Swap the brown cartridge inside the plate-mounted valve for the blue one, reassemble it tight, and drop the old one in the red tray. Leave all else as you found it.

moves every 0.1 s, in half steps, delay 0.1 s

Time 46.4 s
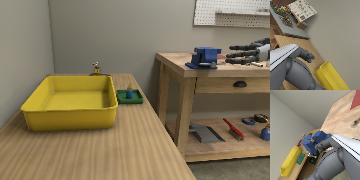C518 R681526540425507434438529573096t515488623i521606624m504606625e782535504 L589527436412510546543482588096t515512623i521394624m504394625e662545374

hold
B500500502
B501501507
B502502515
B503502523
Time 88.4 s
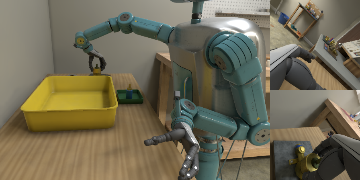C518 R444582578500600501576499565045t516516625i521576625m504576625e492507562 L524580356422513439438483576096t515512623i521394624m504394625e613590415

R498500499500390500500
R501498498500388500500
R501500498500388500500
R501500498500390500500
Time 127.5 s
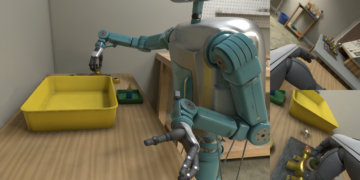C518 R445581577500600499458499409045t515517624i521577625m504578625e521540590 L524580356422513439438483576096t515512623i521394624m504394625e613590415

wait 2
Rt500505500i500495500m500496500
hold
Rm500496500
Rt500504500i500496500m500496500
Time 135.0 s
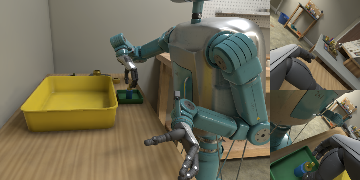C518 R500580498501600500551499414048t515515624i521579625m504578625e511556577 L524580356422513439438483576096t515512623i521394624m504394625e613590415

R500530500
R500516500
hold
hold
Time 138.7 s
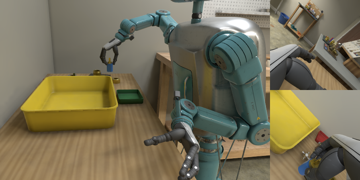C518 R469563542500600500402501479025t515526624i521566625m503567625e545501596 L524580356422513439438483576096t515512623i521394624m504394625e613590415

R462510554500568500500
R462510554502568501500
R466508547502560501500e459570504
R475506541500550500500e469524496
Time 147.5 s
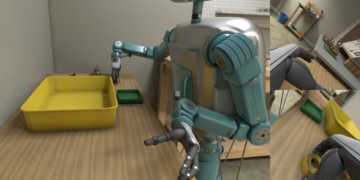C518 R477595567500600500488500401061t515508624i521585626m504584625e546556593 L524580356422513439438483576096t515512623i521394624m504394625e613590415

Rt500505500i500495500m500495500
Rt500504500i500495500m500495500
Rt500504500i500495500m500495500
Rt500504500i500495500m500495500
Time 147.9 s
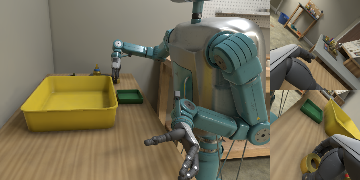C518 R477595567500600500488500401050t515514624i521579626m504578625e546556593 L524580356422513439438483576096t515512623i521394624m504394625e613590415

Rt500499500i500495500m501500500
Rt500504500i500498500m500499500
Rt501513499i500494499m500496499
Rt501522497i499489498m500493498
Rt501522496i499487497m500493498
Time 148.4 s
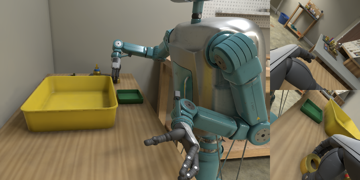C518 R477595567500600500488500401047t515514625i521576626m504577626e546556593 L524580356422513439438483576096t515512623i521394624m504394625e613590415

R500488500t501523496i499485497m500491498
R496466502
R484444506500498500500
R462434510500494500500m501491498
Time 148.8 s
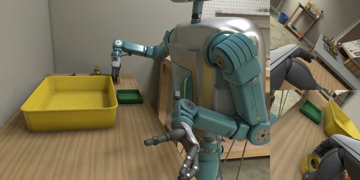C518 R477592567500600500488500401045t515516625i521575625m503576625e545555593 L524580356422513439438483576096t515512623i521394624m504394625e613590415

R449436514500492500500
R450448517500492500500e447430508
R458460515e456444502
R460464517500496500500e456474490
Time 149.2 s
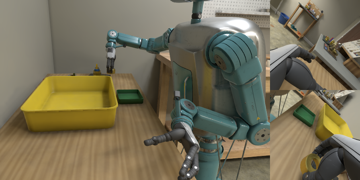C518 R468579569501600500493500400045t515515625i521575625m504576625e535542595 L524580356422513439438483576096t515512623i521394624m504394625e613590415

R457462517501494503500
R448458516501494503500
R441452516500492500500
R437460518500492500500
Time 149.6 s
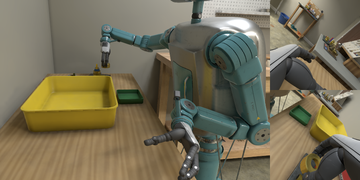C518 R459571573500600500497500400045t515515625i521575625m504576625e523540591 L524580356422513439438483576096t515512623i521394624m504394625e613590415

R433478520502490501500e411462445
R447492515
R473496508502496501500
hold
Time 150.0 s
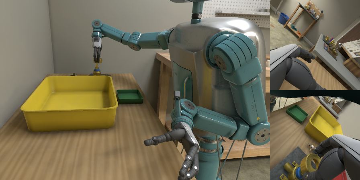C518 R446566577500600499503499400045t515515625i521575625m504576625e505535580 L524580356422513439438483576096t515512623i521394624m504394625e613590415

R499500502502500501500
hold
R498508499502500501500
R499526497503500502500e512508511
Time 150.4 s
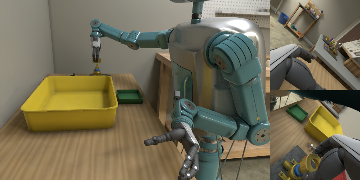C518 R445566577500600500503500400045t515515625i521575625m504576625e504534579 L524580356422513439438483576096t515512623i521394624m504394625e613590415

R501542496504500501500e518512512
R501550498
R500546500
R500536500
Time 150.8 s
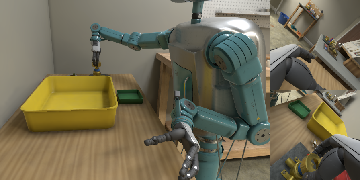C518 R445573577500600502503502400045t515515625i521575625m504576625e506537581 L524580356422513439438483576096t515512623i521394624m504394625e613590415

R500526500
R500520500
R500516500
hold
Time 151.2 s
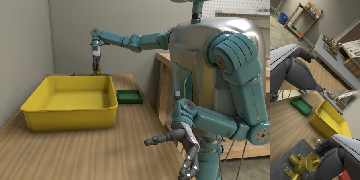C518 R445580577500600502504502400045t515515625i521575625m504576625e507539581 L524580356422513439438483576096t515512623i521394624m504394625e613590415

hold
R497504501502512501500
R497504501502526501500
R499504502500546500500
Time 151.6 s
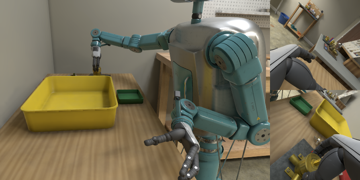C518 R445580577499600502501502400045t516515625i521575625m504576625e508540581 L524580356422513439438483576096t515512623i521394624m504394625e613590415

R497506501500566500500
R496506502502588501500
R498504503502602501500
R496504502500604500500
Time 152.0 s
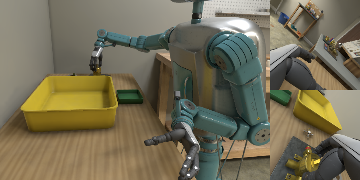C518 R445580577500600503448503414045t516515625i521575625m504576625e527537594 L524580356422513439438483576096t515512623i521394624m504394625e613590415

R497504501499598502500
R497504501499592502500
R499504502499586502500
R499506502498584499500
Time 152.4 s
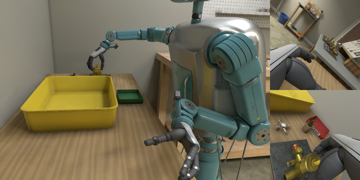C518 R445580577501600502408502460045t516515625i521575625m504576625e535524598 L524580356422513439438483576096t515512623i521394624m504394625e613590415

R499506502498586499500t500523495
R499506502500590500500
R498506503502596501500e469574489
R499504504500606500500
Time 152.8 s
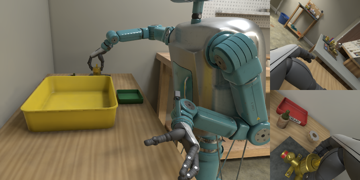C518 R444580577502600500404502529045t514516625i521575625m504576625e533528597 L524580356422513439438483576096t515512623i521394624m504394625e613590415

R499504504500610500500
R499504504500612500500
R501504503501598498500
R502504501501574498500
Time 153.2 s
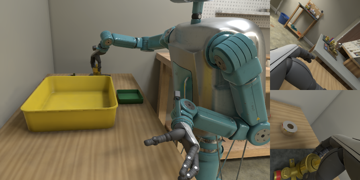C518 R444580577501600498444502583045t514515625i521575625m504576625e522543590 L524580356422513439438483576096t515512623i521394624m504394625e613590415

R503504499501558498500e456506468
R501504498501554498500e461460486
R501504498500554500500e463432494
R503504499500556500500e463428490
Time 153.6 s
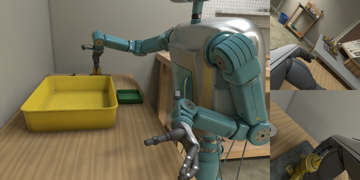C518 R444580577500600499488501599045t514516624i521575625m504577625e512545583 L524580356422513439438483576096t515512623i521394624m504394625e613590415

R502504501498558499500e463436483
R502504501498560499500e462446477
R503506499498572499500t503522495e457450467
R504504501500592500500e452448453
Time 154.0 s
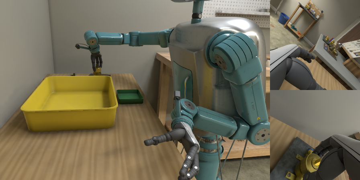C518 R444581578500600498529502596045t514516624i521575625m504577625e504531580 L524580356422513439438483576096t515512623i521394624m504394625e613590415

R504504501500606500500e448458441
R503504499500610500500e450474435
R501502498499584502500
R498502499499540502500
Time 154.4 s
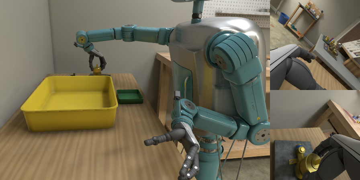C518 R445581578499600499588501547045t516515624i521575625m504576625e493523567 L524580356422513439438483576096t515512623i521394624m504394625e613590415

hold
R498502499500502500500
hold
Rt501522496i500487498m500493499
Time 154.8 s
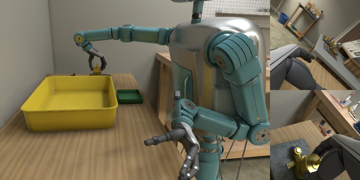C518 R445581578499600499593502537045t515515624i521575625m504576625e492523566 L524580356422513439438483576096t515512623i521394624m504394625e613590415

R498502499500498500500t501510499i500494499m500496499e499492497
R497504498501496498500t500499500i499500500m500499500e496492492
R497504498503492499500i499501500m500501500
R497502498503486499500t500498500i500501500m500502500
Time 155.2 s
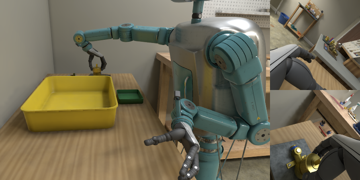C518 R445581578500600500592501539047t516514624i521576625m504577625e491522565 L524580356422513439438483576096t515512623i521394624m504394625e613590415

R498502499500470500500t500498500i500501500m500502500
R498502499500448500500t500497500i500502500m500503500
R498500499500424500500t500495500i500507500m500506500
R498498499500404500500t499497500i500507500e542476552
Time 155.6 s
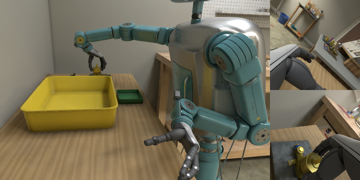C518 R444581578500600500581500558052t516512624i521579625m504579625e494521568 L524580356422513439438483576096t515512623i521394624m504394625e613590415

R500498500500394500500i500505500m500503500
R501500498500392500500i500501500
R499500497500392500500i500499500
R499500497498390499500e575502560
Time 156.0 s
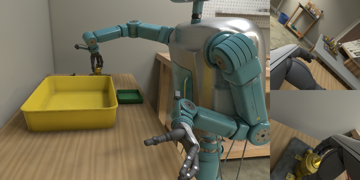C518 R444581578500600501520499598061t515509624i521585626m504584625e504517580 L524580356422513439438483576096t515512623i521394624m504394625e613590415

R502500497498390499500
R502500497500392500500
R501500498500392500500
R503500499500390500500
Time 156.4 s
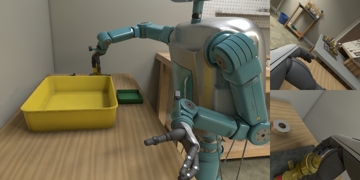C518 R444581577500600500444500583060t515509624i521585626m504584625e521520592 L524580356422513439438483576096t515512623i521394624m504394625e613590415

R503500499500396500500
R502500501500404500500
R502500501498408499500
R502500501498412499500
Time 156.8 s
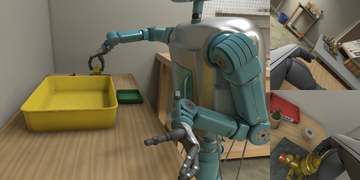C518 R445581576500600501402500521060t515509624i521585626m504584625e536525598 L524580356422513439438483576096t515512623i521394624m504394625e613590415

R501500503500414500500
R501500503500416500500
R502500501500416500500
R502500501500412500500
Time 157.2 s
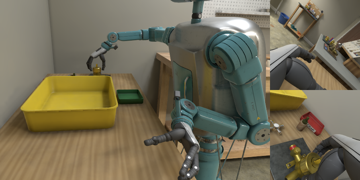C518 R445581577500600500408500460060t515509624i521585626m504584625e536525598 L524580356422513439438483576096t515512623i521394624m504394625e613590415

R500500500500404500500
R498498499500394500500e405482458
R498498499500390500500
R499496502499398502500
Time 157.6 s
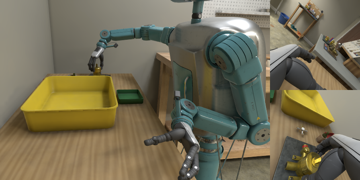C518 R445581577501600501455501411060t515509624i521585626m504584625e522522593 L524580356422513439438483576096t515512623i521394624m504394625e613590415

R501500498500434500500
R501500498500474500500
hold
hold
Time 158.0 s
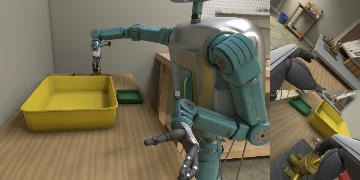C518 R445580577499600500503500400060t515509624i521585626m504584625e507522583 L524580356422513439438483576096t515512623i521394624m504394625e613590415

hold
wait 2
R501502503501500498500
hold
hold
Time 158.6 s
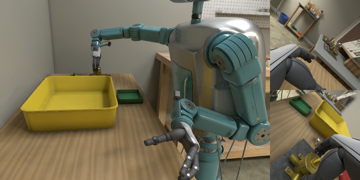C518 R445580577500600500503500400060t515509624i521585626m504584625e507522583 L524580356422513439438483576096t515512623i521394624m504394625e613590415

hold
Rt500503500i500498500m500497500
Rt500506500i500495500m500495500
Rm500495500
Rt500505500i500495500m500495500
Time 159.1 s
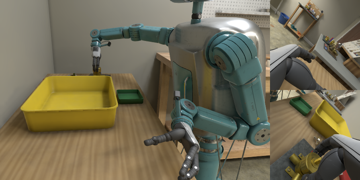C518 R445581578500600500503500400053t515513624i521581626m504581625e507522583 L524580356422513439438483576096t515512623i521394624m504394625e613590415

Rt500504500i500495500m500495500
Rt500504500i500495500m500500499
Ri500498500m500498500
Rt501511499i500493499m500496499
Rt501519497i500488498m500492499
Rt501520496i500487497m500492498
R500500500500504500500t501521496i499485498m500490498
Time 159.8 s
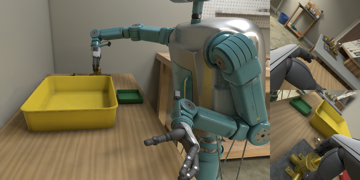C518 R445581577500600500503500400046t515517624i521578625m504578626e507522583 L524580356422513439438483576096t515512623i521394624m504394625e613590415

R500500500500524500500
R500500500500548500500i499485498
R499500502502578501500m501491498e586490555
R499502502502600501500
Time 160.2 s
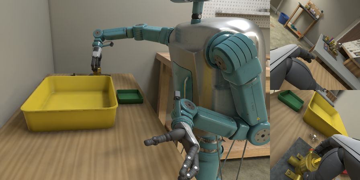C518 R445581577501600501479501402045t515517624i521577626m504578625e512522587 L524580356422513439438483576096t515512623i521394624m504394625e613590415

R500502500499604502500
R499502502499598502500
R499502502499592502500
R499500502499588502500
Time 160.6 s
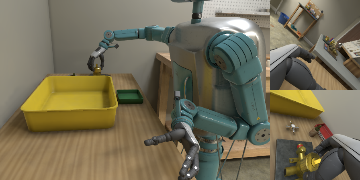C518 R445581577501600501420501440045t515517624i521577626m504578625e531523597 L524580356422513439438483576096t515512623i521394624m504394625e613590415

R499500502500586500500
R499502502500586500500
R499502502500586500500
R499500502501590503500
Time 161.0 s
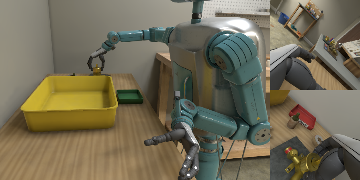C518 R445581577501600500400501506045t515517624i521577626m504578625e538525598 L524580356422513439438483576096t515512623i521394624m504394625e613590415

R499500502502598501500
R498500503500606500500
R498500503500612500500e417474469
R498500503500614500500
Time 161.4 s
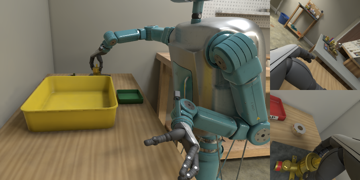C518 R444581577500600500424500565045t515517624i521577626m504577625e530523596 L524580356422513439438483576096t515512623i521394624m504394625e613590415

R498500503502614501500e407470448
R501500503502614501500
R501500503502616501500
R501500503500614500500
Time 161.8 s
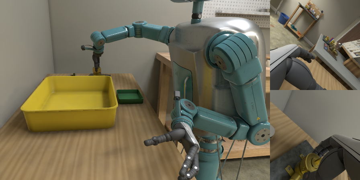C518 R444581577500600500508500600045t515516624i521576626m504577625e507518583 L524580356422513439438483576096t515512623i521394624m504394625e613590415

R501500503500614500500t503522495i499487497e437504436
R501500503500614500500
R501500503500612500500e444514433
R502500501500602500500
